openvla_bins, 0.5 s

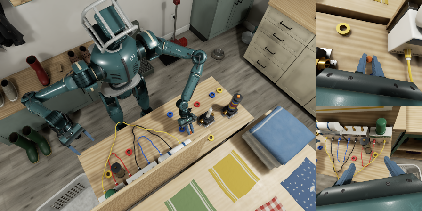R -378 209 1032, 53 71 47, -60 70 -40, 84. L 214 176 1314, 32 87 38, -88 42 -23, 17. Base. Camera 1264, -1 -50 -87

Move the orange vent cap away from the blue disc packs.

128 128 128 128 128 128 195 74 113 125 128 122 118 33 128 128 128
